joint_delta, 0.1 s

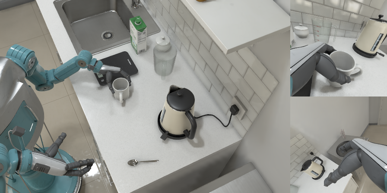R joints 93 29 -30 106 64 -99 108, 517 -99 1358, 23 83 -50, 91 -37 -20, 96, tips 15 -12 123, 21 106 124, 4 106 125. L joints -4 13 36 132 38 -70 52, 436 392 978, 61 -51 -60, -64 -77 0, 73, tips 15 -2 124, 21 -90 126, 4 -91 125. Torso joints 320. Camera 825 -370 2197, -18 52 -84, 94 33 0

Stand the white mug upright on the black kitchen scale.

L500500500500500500500482t502469497i500520499m500511499
